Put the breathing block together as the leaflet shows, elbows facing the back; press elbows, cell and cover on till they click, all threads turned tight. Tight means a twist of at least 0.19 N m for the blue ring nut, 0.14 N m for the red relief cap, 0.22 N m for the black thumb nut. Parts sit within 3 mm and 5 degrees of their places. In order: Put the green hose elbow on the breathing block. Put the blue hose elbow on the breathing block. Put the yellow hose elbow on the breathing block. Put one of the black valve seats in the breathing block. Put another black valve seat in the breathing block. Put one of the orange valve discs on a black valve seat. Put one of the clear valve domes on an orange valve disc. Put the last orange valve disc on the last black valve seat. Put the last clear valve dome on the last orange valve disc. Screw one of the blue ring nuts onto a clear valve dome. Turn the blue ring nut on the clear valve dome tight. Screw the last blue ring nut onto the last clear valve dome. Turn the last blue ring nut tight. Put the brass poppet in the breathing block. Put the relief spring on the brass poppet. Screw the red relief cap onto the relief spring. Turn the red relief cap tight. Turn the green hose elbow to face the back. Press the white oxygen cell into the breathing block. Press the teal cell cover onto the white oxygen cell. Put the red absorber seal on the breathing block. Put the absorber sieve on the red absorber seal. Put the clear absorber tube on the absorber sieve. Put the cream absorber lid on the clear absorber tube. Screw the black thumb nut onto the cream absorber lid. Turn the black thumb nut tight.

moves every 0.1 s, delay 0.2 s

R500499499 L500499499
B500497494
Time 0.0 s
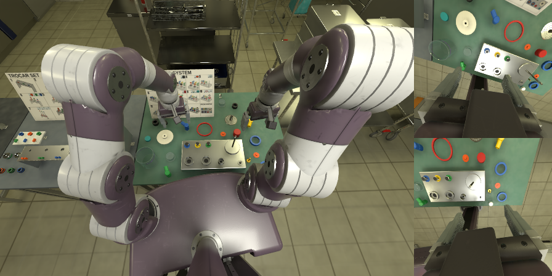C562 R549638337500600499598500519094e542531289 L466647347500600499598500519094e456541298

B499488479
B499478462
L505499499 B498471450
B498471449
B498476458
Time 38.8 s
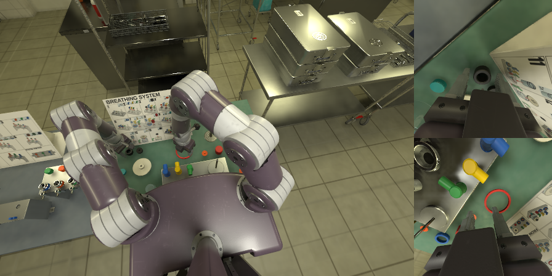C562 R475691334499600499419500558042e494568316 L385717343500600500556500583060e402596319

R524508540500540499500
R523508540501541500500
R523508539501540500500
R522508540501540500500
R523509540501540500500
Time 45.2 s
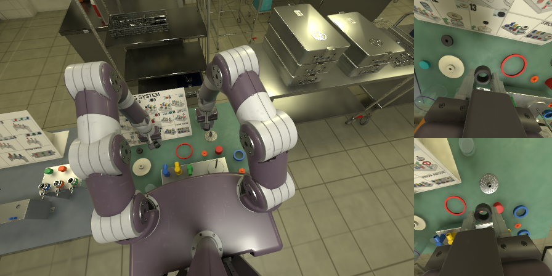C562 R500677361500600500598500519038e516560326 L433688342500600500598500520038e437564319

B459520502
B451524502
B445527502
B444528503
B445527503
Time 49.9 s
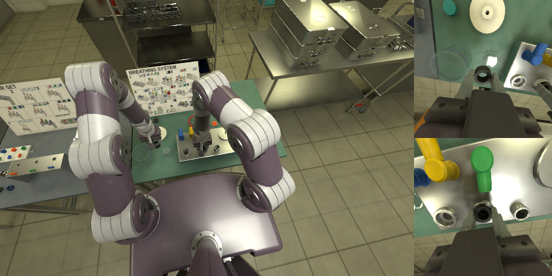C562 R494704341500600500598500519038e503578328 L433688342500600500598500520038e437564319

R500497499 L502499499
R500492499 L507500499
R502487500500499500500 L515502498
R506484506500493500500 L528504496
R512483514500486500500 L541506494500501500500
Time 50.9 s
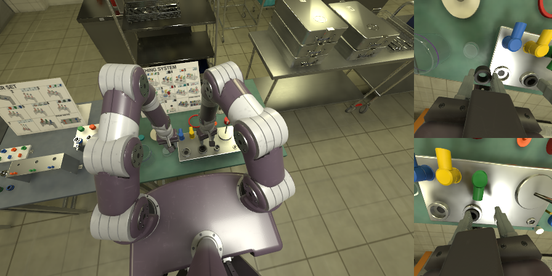C562 R501697352499600499586501550053e512573331 L456692339499600500598501519038e455567322

R516508549501507499500 L518503496500501499500
R507511545500525499500 L510502497
R502512541501534500500 L505501498
R501513537501532500500 L502500499
R502513532501525500500
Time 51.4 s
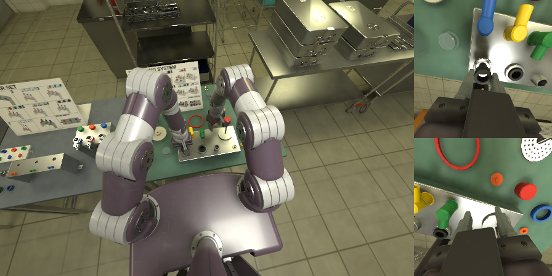C562 R512701377500600499581501558053e521584342 L470695338500600500598500518038e465569321

R502510523501517500500
R501507515501510500500
R500504509501506500500
R499502504
R499500502
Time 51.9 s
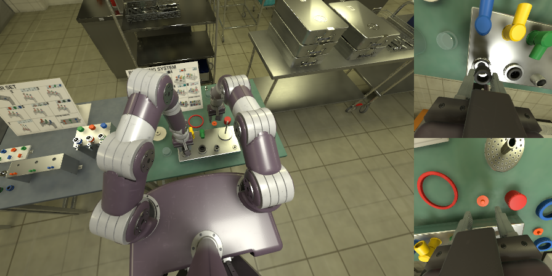C562 R513707392500600499597501522053e523597347 L471695337500600500598500518038e466570320

hold
R500499499
hold
hold
hold
hold
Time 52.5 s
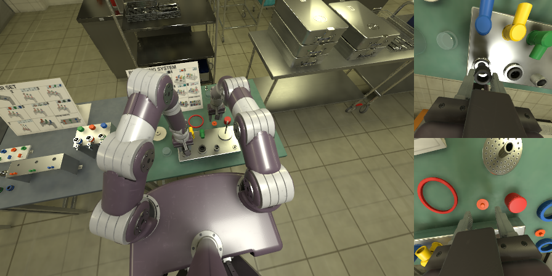C562 R513708393500600499598501520053e523599347 L471695337500600500598500518038e466570321

R499499499 L499500499
R498498499 L498500498
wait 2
L500499499
hold
R500502499501501500479 L499502499
R500507499 L498508499
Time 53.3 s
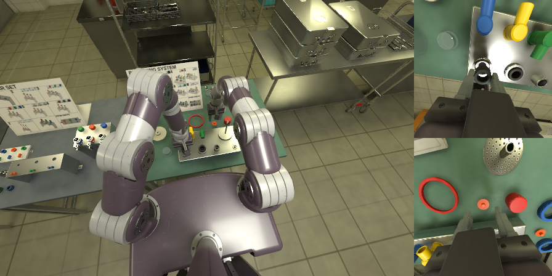C562 R512707393500600499598501520053e523599347 L470695337500600500598500518038e466570321

R500514498500501499500 L498513499
R499522499 L499514500
R499523499 L499514499
R500518499 L500512499
R500510499 L500508499
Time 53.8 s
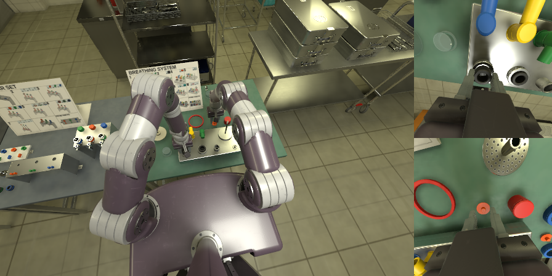C562 R512715393501600499598500519032e523604348 L470701337500600500598500518038e466574323

hold
L499500498
hold
L500500499
R500499499501500500468 L500500500500500500528
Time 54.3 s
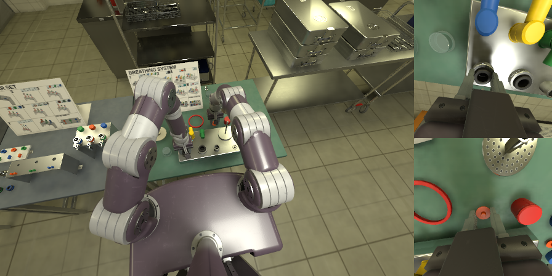C562 R512719393500600500598500519032e523610348 L470704337500600500598500518038e466578324

hold
R500499499500501500500
hold
R500499499500500500500 L500496499
L500491498
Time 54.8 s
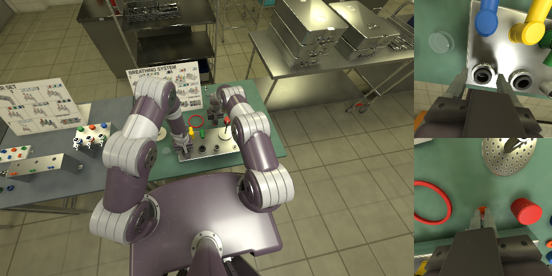C562 R512719393500600500598500518010e523609348 L470704337500600500598500518066e466578324

R500495499 L497485499
R500488499 L492481500
R498477495 L482483503
R496465487500499500500 L469490506500501500500
R494459474500498500500 L458499507
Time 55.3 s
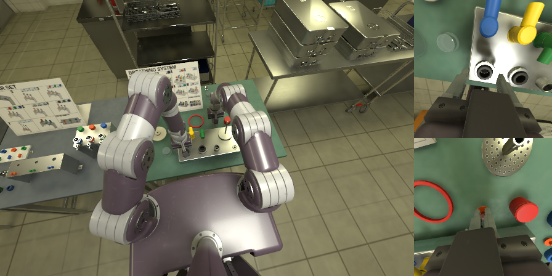C562 R512716393500600500598500518010e523607348 L467698338500600500598500518066e464573322

R492459459499498500500 L452507508
R491466447499498500500 L454512507
R490475439 L463514505
R486484436 L475512502
R480490437 L484508501501499501500
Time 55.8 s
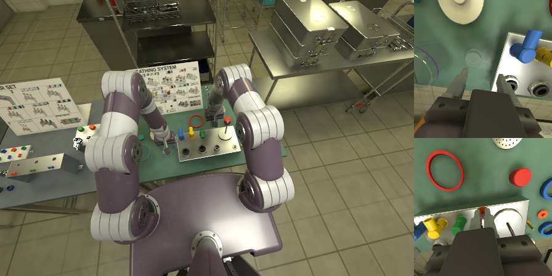C562 R509697375500600502598500521010e520582340 L446700342501600500599499517066e448574325

R475496444498501500500 L490505501
R475501453 L494503500500499500500
R479503465499502500500 L497501500
R485504476 L499500500
R491503486
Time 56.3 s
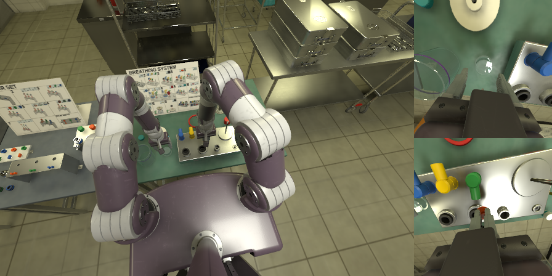C562 R498694347501600501598499520010e510570328 L440704343501600500598499518066e441578327

R495502492
R498500495500500501500
hold
hold
hold
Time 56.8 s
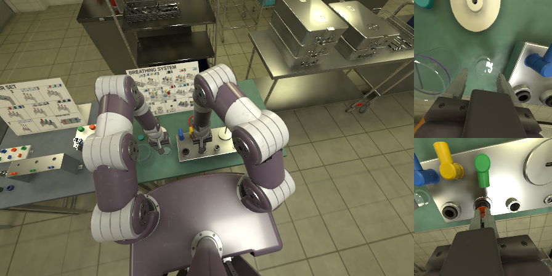C562 R494695342500600501598500519010e505571324 L439704343501600500598500518066e441578327

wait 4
R501500499 L501499499
hold
hold
hold
R501503499 L501503499
R501507499 L502509500
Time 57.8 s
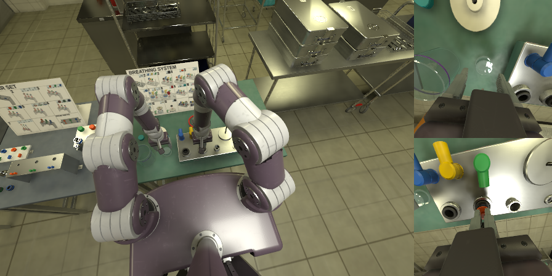C562 R494695342500600501598500519010e505571325 L439704343501600500598500518066e441578327

R501510499499500500500 L503517500
R500511499 L503522500
R500510499 L502523499
R500507499 L501521499
R501503499 L500516499501500501500
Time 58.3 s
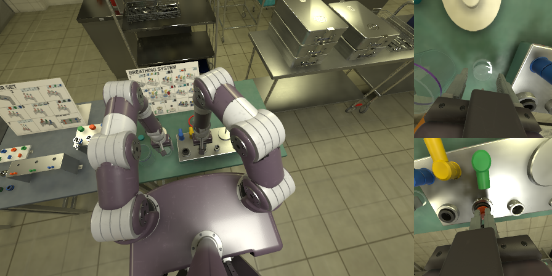C562 R494700341500600499598500519010e504575326 L440712343501600499598500518066e441585329

R501501498 L500511499
L501505499
hold
hold
hold
